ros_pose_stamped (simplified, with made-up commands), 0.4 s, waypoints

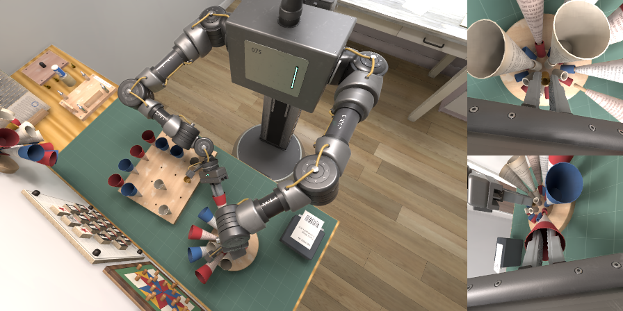R 563 10 108, 61 62 -50, 22 -74 -64, 10. L 674 123 82, 8 -5 -100, -60 -80 -1, 14. Base. Camera 665 190 925, -32 -25 -91, -49 87 -7
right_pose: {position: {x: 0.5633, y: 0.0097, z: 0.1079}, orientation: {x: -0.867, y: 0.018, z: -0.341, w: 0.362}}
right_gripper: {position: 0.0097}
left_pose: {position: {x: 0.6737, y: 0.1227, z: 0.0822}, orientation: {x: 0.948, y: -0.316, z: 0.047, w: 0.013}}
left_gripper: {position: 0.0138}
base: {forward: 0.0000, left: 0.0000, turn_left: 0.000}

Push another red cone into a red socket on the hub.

right_pose: {position: {x: 0.5741, y: 0.0207, z: 0.0984}, orientation: {x: -0.867, y: 0.019, z: -0.342, w: 0.362}}
right_gripper: {position: 0.0110}
left_pose: {position: {x: 0.6741, y: 0.1225, z: 0.0814}, orientation: {x: 0.947, y: -0.316, z: 0.047, w: 0.012}}
left_gripper: {position: 0.0090}
